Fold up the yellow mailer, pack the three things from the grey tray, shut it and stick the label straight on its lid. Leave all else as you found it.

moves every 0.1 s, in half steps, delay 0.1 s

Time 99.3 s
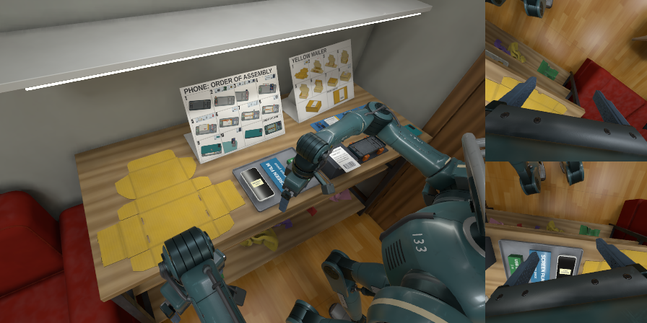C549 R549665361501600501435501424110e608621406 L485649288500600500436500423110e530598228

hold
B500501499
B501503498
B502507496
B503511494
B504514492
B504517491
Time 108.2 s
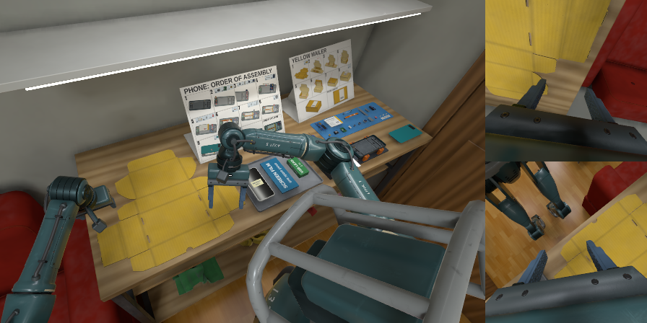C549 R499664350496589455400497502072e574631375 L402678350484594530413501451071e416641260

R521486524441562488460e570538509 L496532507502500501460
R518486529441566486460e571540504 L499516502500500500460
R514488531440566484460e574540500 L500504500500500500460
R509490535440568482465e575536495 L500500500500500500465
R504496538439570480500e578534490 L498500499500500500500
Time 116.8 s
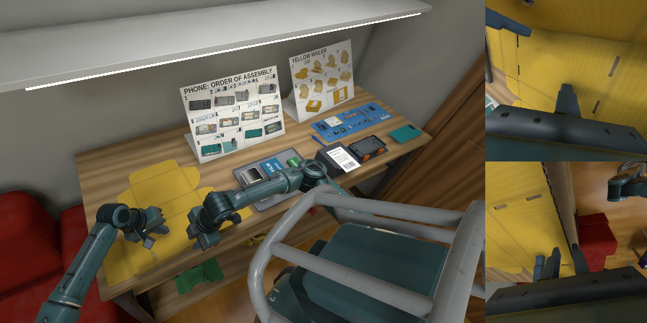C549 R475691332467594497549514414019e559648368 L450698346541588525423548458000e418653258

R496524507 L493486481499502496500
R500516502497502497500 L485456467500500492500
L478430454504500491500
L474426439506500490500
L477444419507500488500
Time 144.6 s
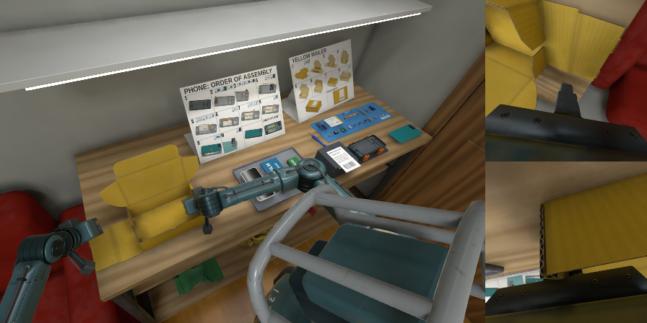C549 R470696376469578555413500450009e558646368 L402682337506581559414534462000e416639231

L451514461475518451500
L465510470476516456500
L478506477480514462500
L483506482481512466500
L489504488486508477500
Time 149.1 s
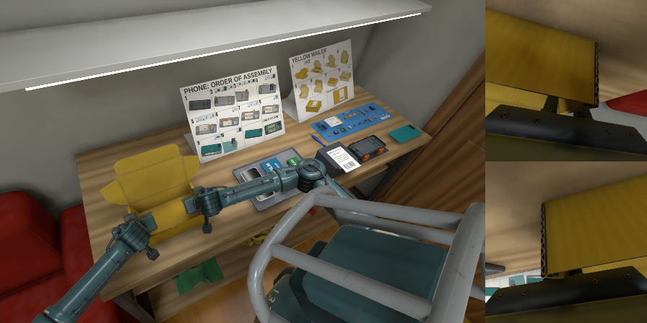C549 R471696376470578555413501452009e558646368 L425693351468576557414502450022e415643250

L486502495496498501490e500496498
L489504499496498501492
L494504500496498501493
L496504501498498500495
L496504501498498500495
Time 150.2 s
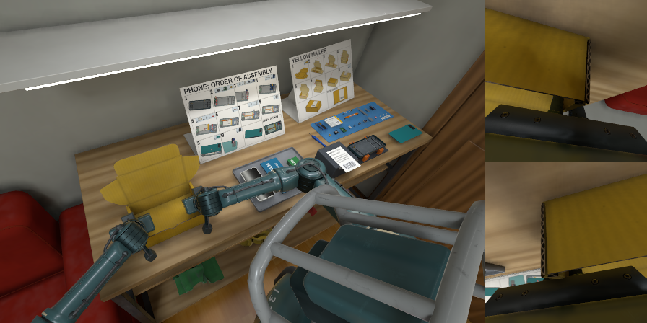C549 R471696376470578555413501451009e558646368 L423694350467576556414500450010e415643249

L498536499
L498538499
L498542499
L496546501
L496546501
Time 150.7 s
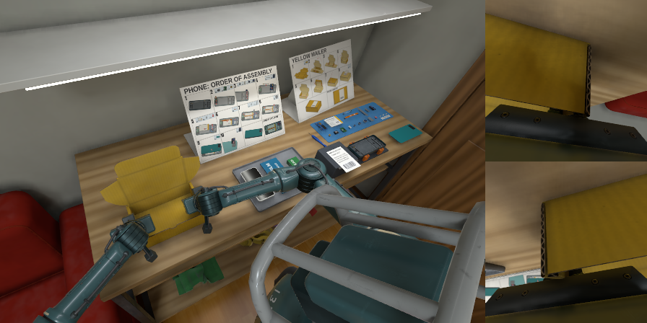C549 R471696376470578555413501451009e558646368 L423696350468577555414500449010e415644250

hold
hold
hold
R498508499 L496524501
R500500500 L499508502
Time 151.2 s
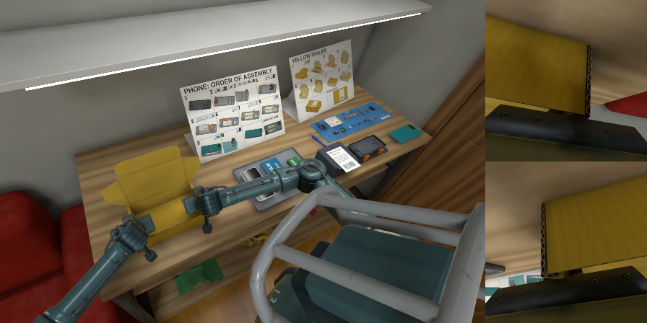C549 R471696376470578555413501451009e558646368 L423696350468577555414500449010e415644250

R509498512 L510504514
R524498529 L524504531
R541500545 L539506546
R549502554e562492523 L547506556e514508571
R554502556e566490522 L552506559e516504572
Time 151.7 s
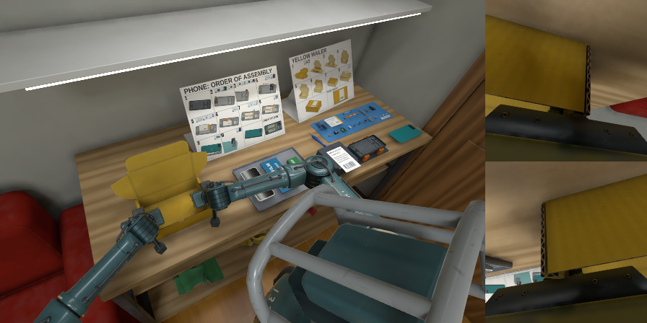C549 R477696384469577556413501451009e564646371 L430695357468577555414501449010e416645257

R553502554e565496519 L552506557
R543502547500498502500e555498513 L541506547
R532502535502498501513 L530506536502500501512
R517500518 L515504519
R506500509500500502500 L504502507
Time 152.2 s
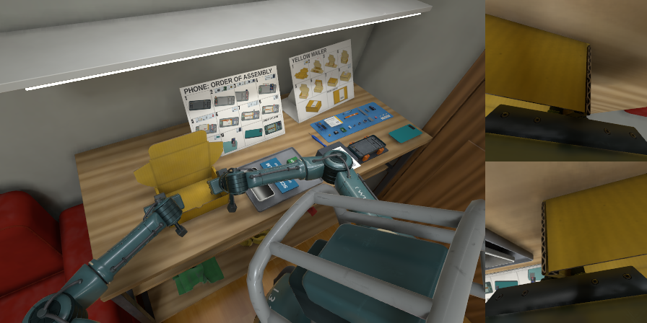C549 R489696395469577556413501451019e579644375 L442695369468577556414500449015e421646274

R499498504 L499500502
R500492500 L498494500
R507468488498500499500 L505476488
R516444475493500498500 L514454474503500503500
R526420464491500496500e520456505 L521432460505500503500
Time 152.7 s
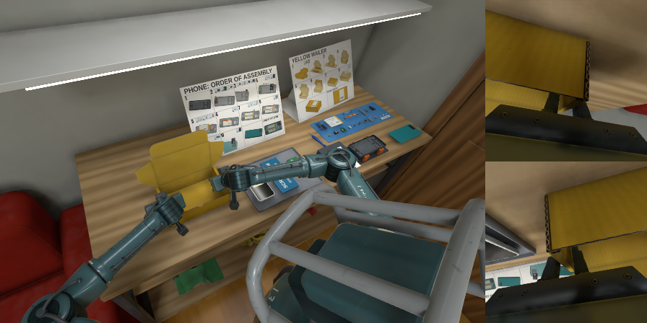C549 R490690394469578555413500451022e580642376 L443691368467576556414500449022e421645274

R541410467490500494540 L517418452504502501530
R574438491485500489540 L490412461509518502500
R605476525476500486540 L461414477511534501500
R616500542471500485540 L442418490513546501500
R617510546471500485540 L437426497516552500500
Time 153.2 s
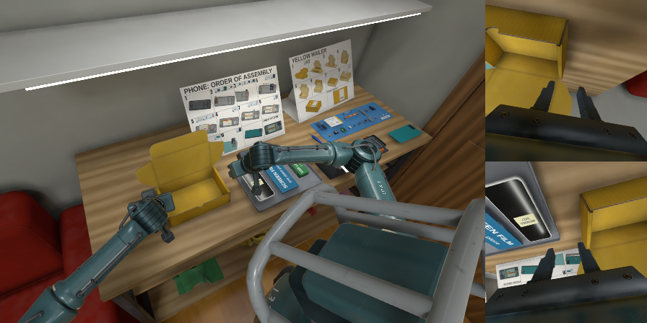C549 R510675393476588542413500451049e594633377 L440668358477571567406502466048e416637259

R618514548473502482538e581492485 L444436498518552499500e495494448
R615512547473502482500e541488490 L454444497518552499500e500494442
R601508538471500483500e546498488 L468458498519554501500e499494471
R587508531471500485500e532496490 L479468497519550501500
R563508521473502484500e506500499 L491486498513530501500
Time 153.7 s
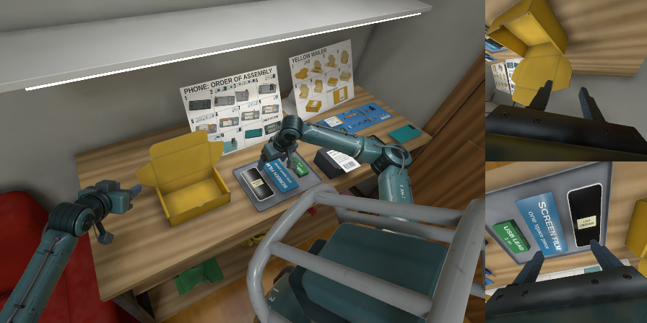C549 R540677404491598515413500451091e615633374 L427653358515559580401504516052e414635241

R540504510476502486500e492500502 L498496500504510501500
R522502505483500490500 L502500500500502500500
R511502503
hold
hold
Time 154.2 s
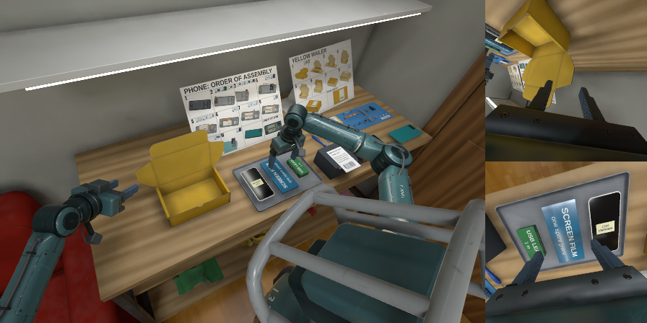C549 R548678407500600500413500452091e615632374 L427652357522556580403503525052e414637240

hold
R500530498
R501558496
R503570495
R501564496500500500500
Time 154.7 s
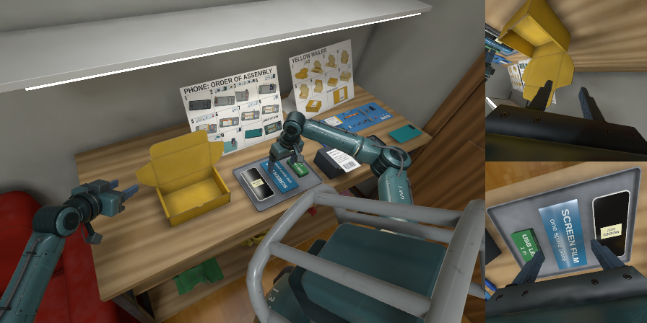C549 R548686406500600500412500452091e616635374 L427652357522556580403503525052e414637240

R500550498
R500536500
R500518500
hold
hold
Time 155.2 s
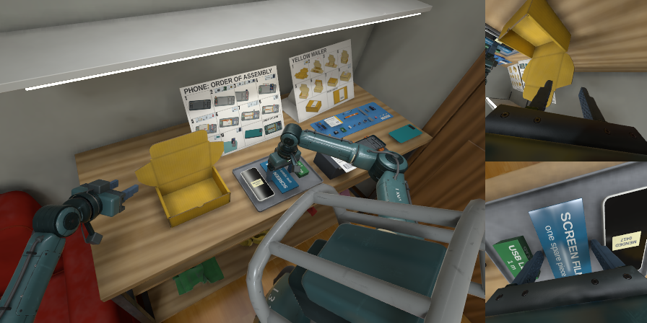C549 R548697406500600500412500452091e616640373 L427652357522556580403503525052e414637240

R500500500500500500478
hold
hold
hold
hold
hold
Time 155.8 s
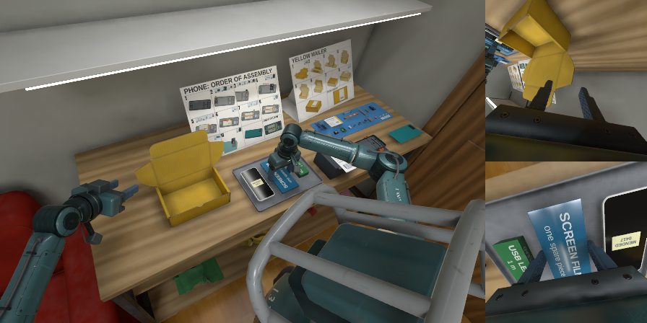C549 R548697406500600500412500452077e616640373 L427652357522556580403503525052e414637240

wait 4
R502500500
hold
hold
hold
R500478500
R498452499
R493420498e495466503
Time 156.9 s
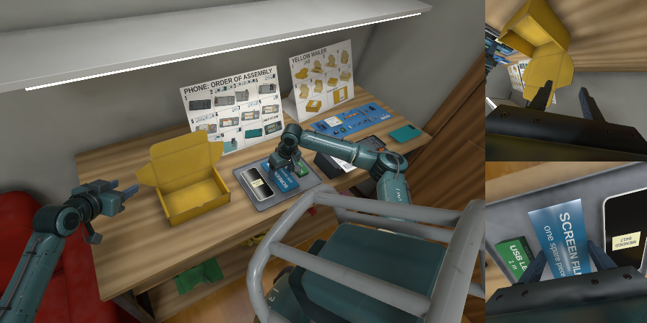C549 R549695405500600500412500452077e616639373 L427652357522556580403503525052e414637240

R480404493500494500500e481456505 Le500496502
R443426479500470500500 L500500500
R409462468500444498500
R393484461500432498500
R389492460500430500500
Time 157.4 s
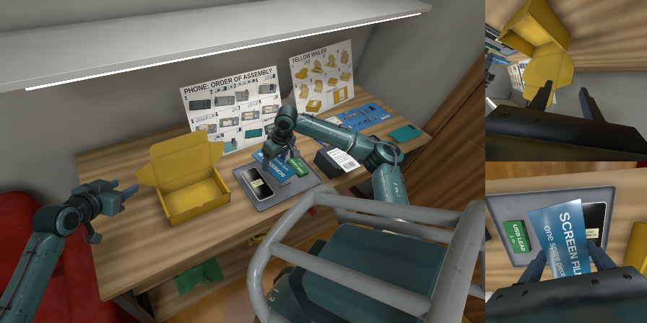C549 R537676401500600500426500433077e606631376 L427652358522556580403503525052e414636240

R388494458500430502500
R390496458500432502500e402488496
R390500456500438500500
R391502454502442501500
R392506449502446501500
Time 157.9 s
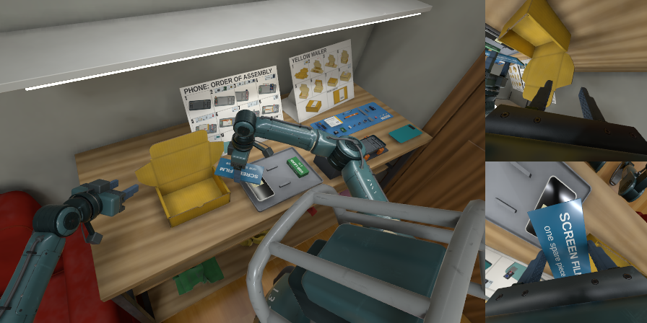C549 R506674390501600499482499402077e578629376 L427652358522556580403503525052e414636240

R396506450500450502500
R403506453500452502500
R415508458500452502500
R438506468500454500500
R460504479502460500500
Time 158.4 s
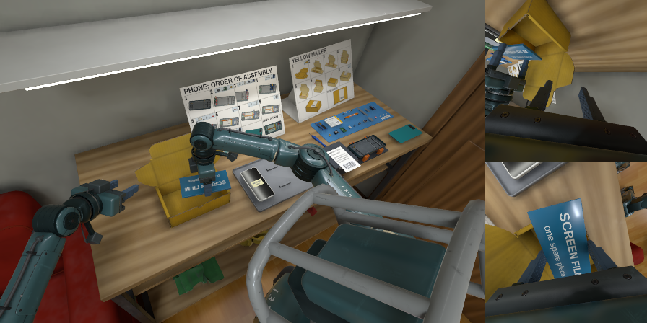C549 R478676377500600500531500405077e552630365 L427652357522556580403503525052e414636240

R479502489502474501500
R491500496500488502500e493492496
hold
hold
R500502500500500500500
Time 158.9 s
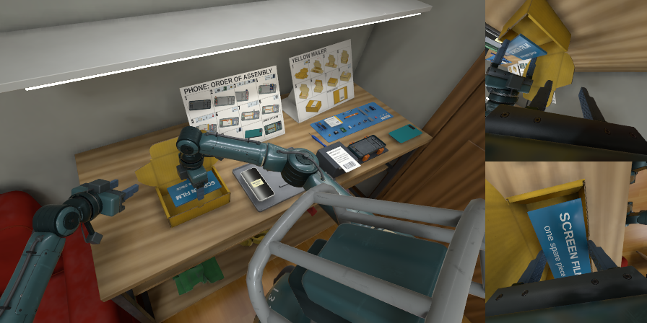C549 R472676374500600500551500414077e546629361 L427652358522556580403503525052e414636240

hold
R499502502
R495516512500502500500
R492534518500504500500
R492550517
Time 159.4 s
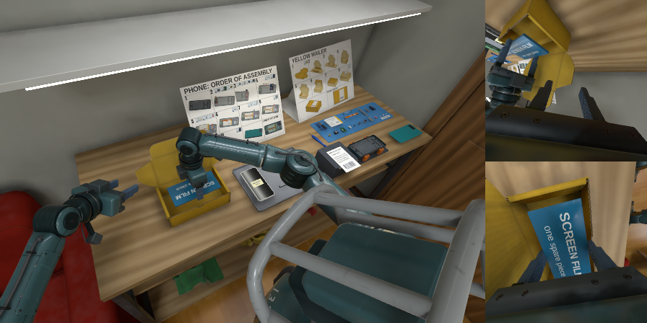C549 R471679376500600500550500414077e545630361 L427652357522556580403503525052e414636240

R493558512
R498558507
R500550502
R500540500
R500534500
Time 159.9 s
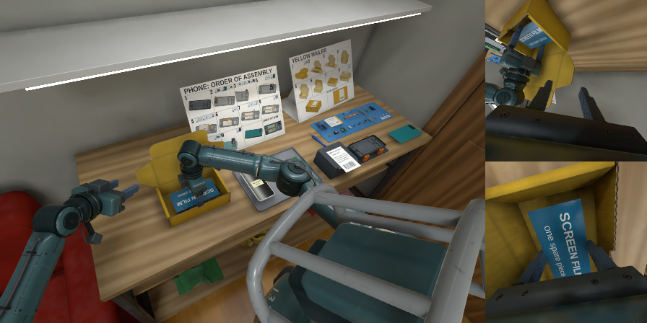C549 R470694378500600500550500413077e543638360 L427652358522556580403503525052e414636240

R500524500
R500518500500502500510
R500508500500502500509
hold
hold
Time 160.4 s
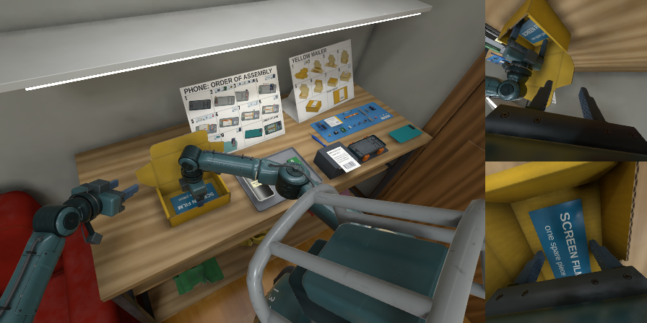C549 R470698378500600500549500413086e543641359 L427652357522556580403503525052e414636240

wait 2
R500478498
R500448498
R501414498e501450504 Le500502500
R508398500500502500500e505438505
R536410511500518500500e533452525
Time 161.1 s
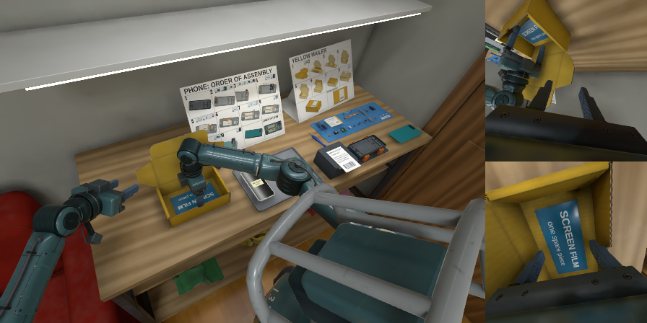C549 R470687377500600500549500413086e543635360 L427652357522556580403503525052e414636240

R566438524500538500500
R592466536498558500500
R605490539498570500500
R611504538498574499500e612504543
R612508535498576499500e612506533
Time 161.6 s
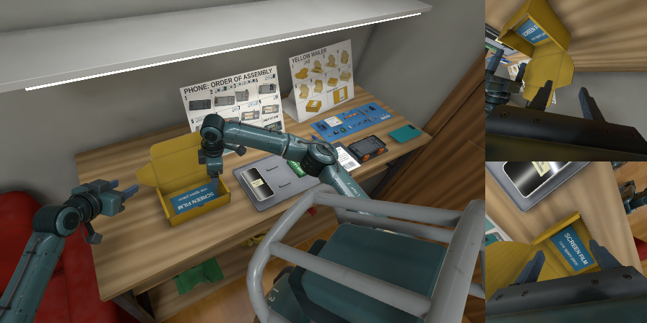C549 R489672384499600500510501401086e563629371 L427652358522556580403503525052e414636240

R611512529498576499500e609510524
R605516523498574499500e605512514
R594516519498574499500e588508506
R576514514500572500500
R556512508500568498500
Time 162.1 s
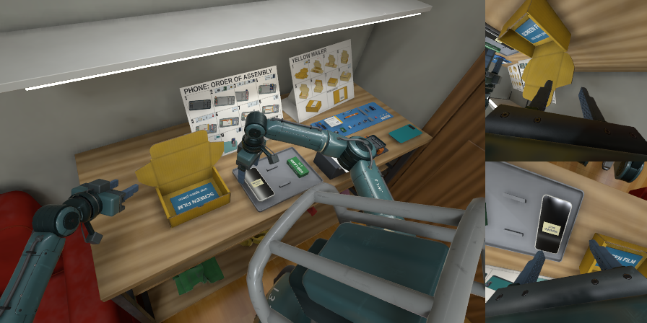C549 R519676391500600500442500418086e591630377 L427652357522556580403503525052e414637240

R537506507498562500500
R519506503498540500500
R509504502500518498500
R502502501500506498500
R500500500
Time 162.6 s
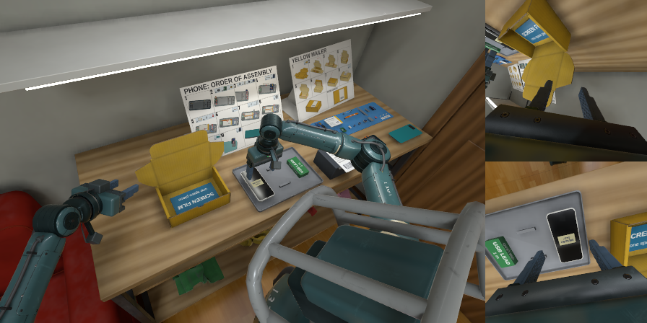C549 R528678393500600500412500452086e600632377 L427652358522556580403503525052e414637240

hold
hold
R495528503
R491558506500498500500
R491568504
R493562504500498502500
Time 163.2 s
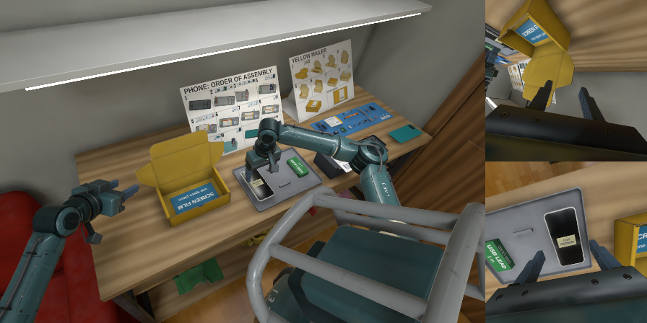C549 R527684393500600500412500452086e599635377 L427652357522556580403503525052e414637240

R496550501
R498536500
R500518500
R500506500
R500504500500500498497
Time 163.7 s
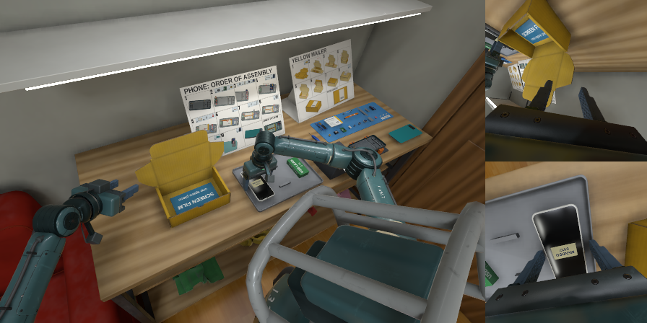C549 R526696394499600500413499451086e599641377 L427652357522556580403503525052e414637240

R500504500500500498476
hold
hold
hold
hold
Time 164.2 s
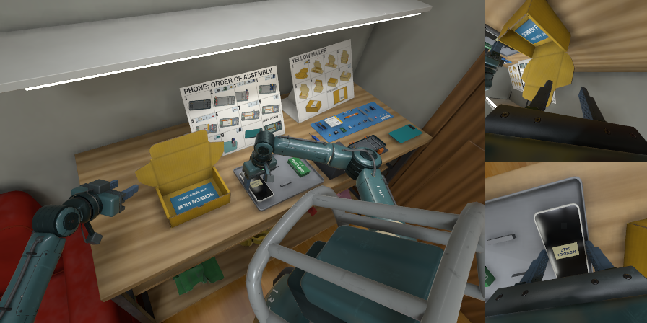C549 R525696394499600499413499451071e598641377 L427652357522556580403503525052e414637240

hold
R504482501
R504456501
R496422501e494458501 Le498500500
R487404497500494500500
R470424495500470500500
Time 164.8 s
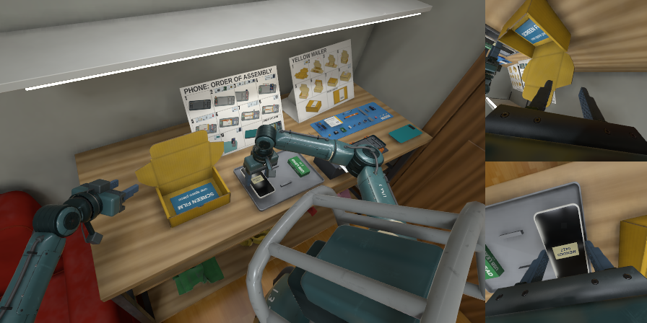C549 R525686394500600500413500452070e598636377 L427652358522556580403503525052e414637240

R455458493500446500500
R446480491502432500500
R444490490502430500500
R444494490502428500500
R443498486502428500500
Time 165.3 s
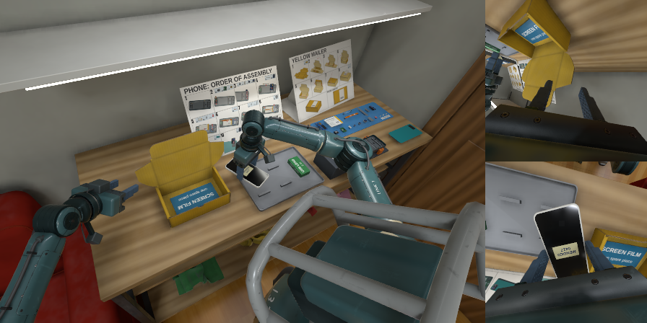C549 R513675392500600500446500416070e586631377 L427652358522556580403503525052e414637240

R430500475500436502500e433490488
R413502467500444502500
R403504459502450500500
R402506455502452500500
R410506457500452502500
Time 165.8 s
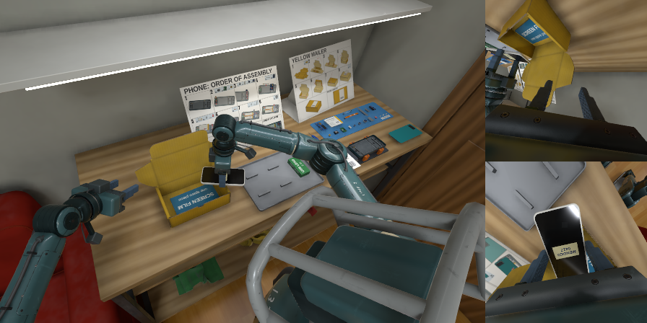C549 R492675384501600500502500400070e565630372 L427652358522556580403503525052e414637240

R422506462500454502500
R441504472500456502500
R463502483500460502500
R481500490500474500500
R493500496500488500500
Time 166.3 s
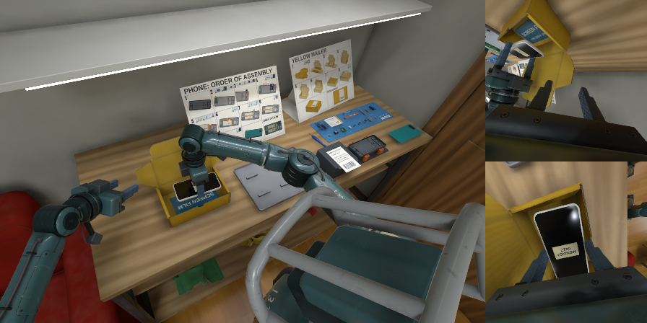C549 R473676376500600500545500411070e546631362 L427652357522556580403503525052e414637240

R498500499
hold
R500498500
hold
R500502502
R496522507
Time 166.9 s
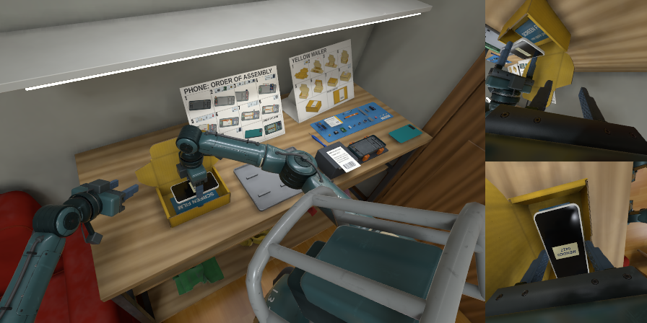C549 R472676375500600500549500413070e545631361 L427652358522556580403503525052e414637240

R493546514
R493560512e493526496
R498562507e496524501
R500552502
R500542502
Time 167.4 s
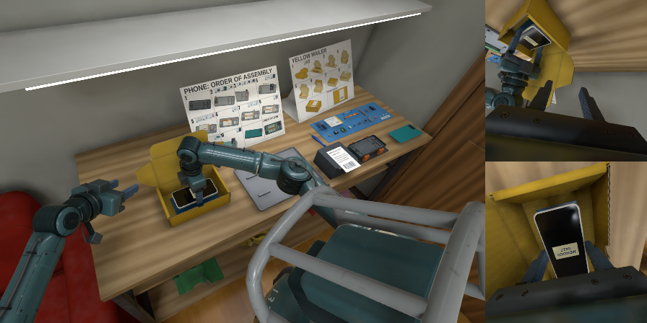C549 R471690377500600500550500413070e543636360 L427652358522556580403503525052e414637240

R500532500
R500524498500500500510
R500510500502500500509
hold
R500504502
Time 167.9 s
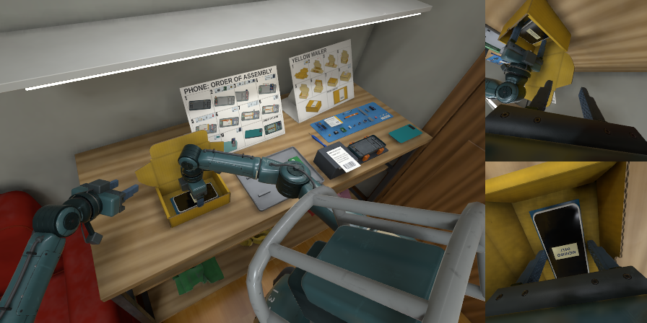C549 R470696377500600501550500413079e543640360 L427652357522556580403503525052e414637240

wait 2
R500474500
R502442500
R504410499
R515398500498506500479
R549418514498528500500e548456533
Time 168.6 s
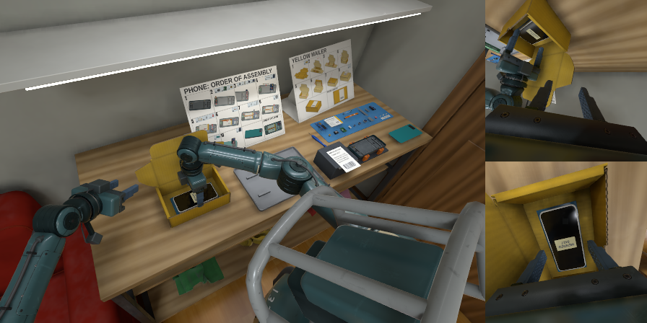C549 R471685377500600501549500413079e544635360 L427652358522556580403503525052e414637240

R585452532500554500500e588472554
R606480541500570500500e608492557
R614494543498574499500e614504549
R615502545498568499500e611506538
R615506547498560500500e606504528
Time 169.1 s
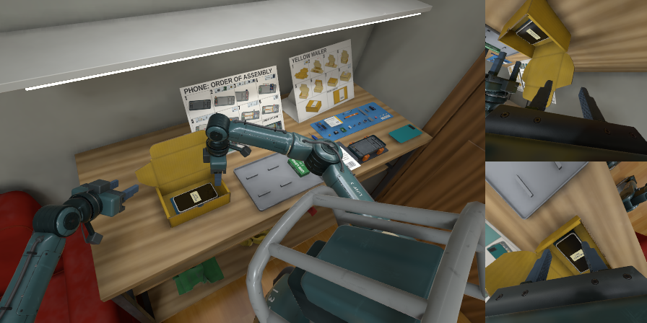C549 R493672385500600501502501400058e566629372 L427652358522556580403504525052e414637240

R613508547498548499500
R614506549498540499500
R613508547500536498500
R613508547500534500500
R613508547500534500500e594502488
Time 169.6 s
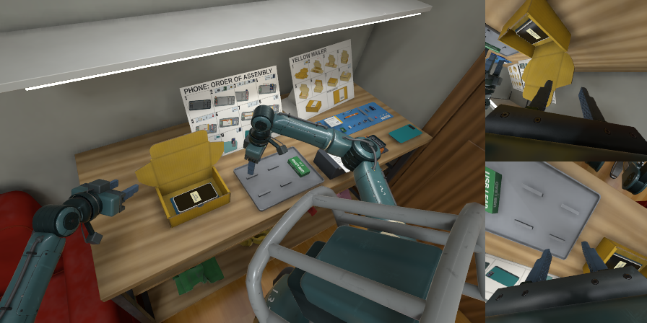C549 R525674398500600500458500409058e595631377 L427652358522556580403503525052e414637240

R613508547500534498500
R609506546500532498500
R605508545500534498500
R593506540500534500500
R576504532500534500500
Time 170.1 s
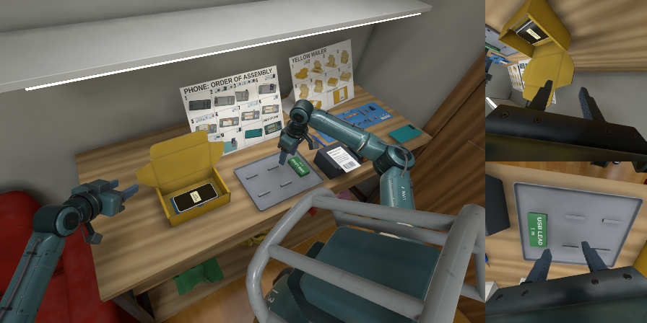C549 R555676411500600500431500428058e618633373 L427652358522556580403503525052e414638240

R555504523500532498500e526498489
R537504515500528498500e518496491
R521502509500518500500e509494496
R507500504500508500500e505498497
R500498502e500502500
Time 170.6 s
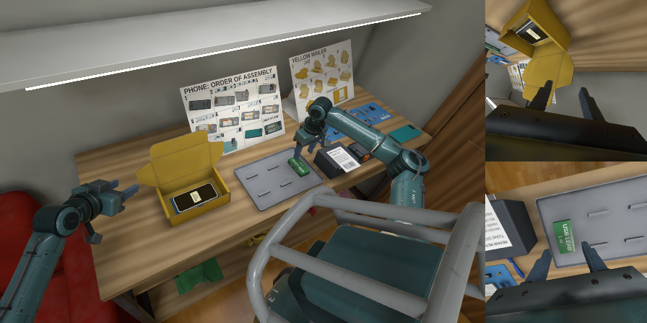C549 R569677417500600500414500449058e626633369 L427652357522556580403503525052e414637240

R500500500
hold
R500500500
R500502500
R502520500500502500500
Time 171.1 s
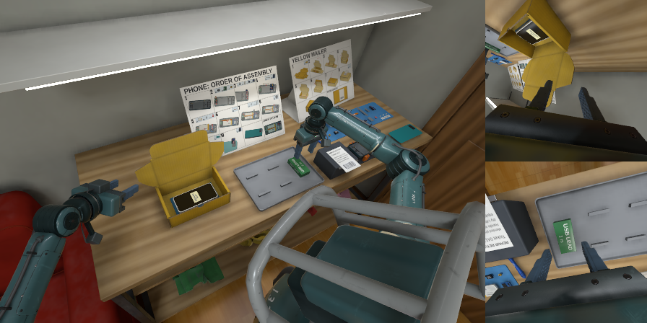C549 R569677417500600500414500450058e626633369 L427652358522556580403503525052e414637240

R504540499500504500500
R504554499
R501560498500502500500
R501554498
R502544500
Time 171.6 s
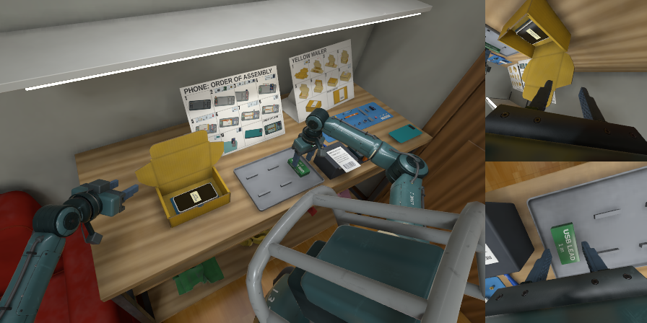C549 R570690417500600500412500452058e627637369 L427652357522556580403503525052e414637240

R500532500
R500524500
R498512500
hold
R500500500
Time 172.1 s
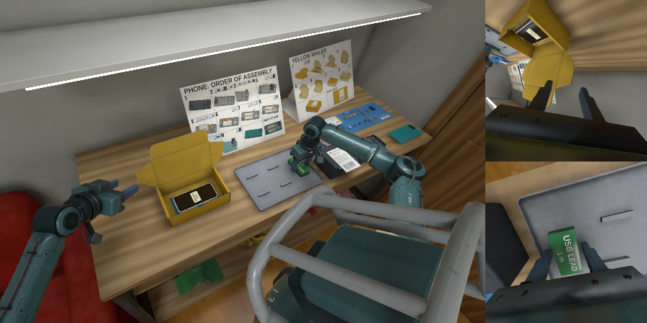C549 R570696417500600500412500452058e627640369 L427652358522556580403503525052e414637240

R500500500500500500478
hold
R500500500
hold
hold
hold
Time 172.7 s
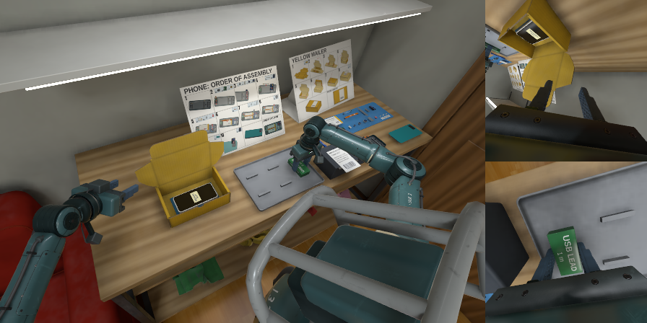C549 R570696417500600500412500452043e627640369 L427652357522556580403503525052e414637240

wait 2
R500478500
R500452500
R493422498e497468503 Le498500500
R482406492500498500500
R447428479500482500500
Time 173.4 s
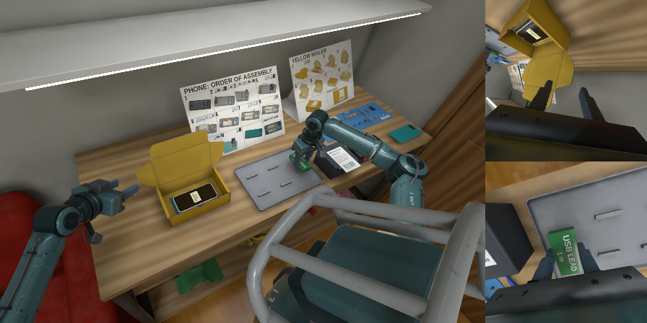C549 R570686416500600500412500452043e627636369 L427652358522556580403503525052e414637240

R412462465500464500500
R394484457500456500500
R392492456500458500500
R392496456500456500500e426488519
R392496458500456500500
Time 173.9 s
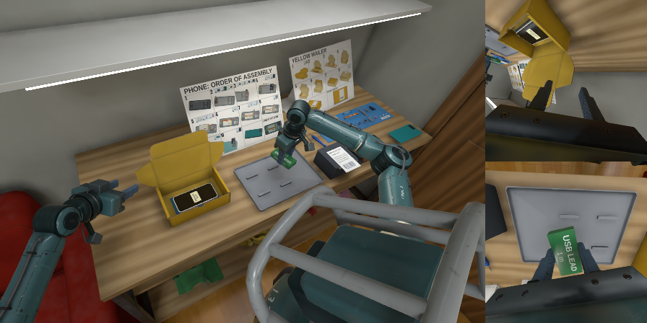C549 R547675407500600500431500428043e613633374 L427652358522556580403503525052e414637240

R392496456500458500500
R393496455500458502500
R394498457500456502500
R392498456500456500500
R393500453500456500500e404492488
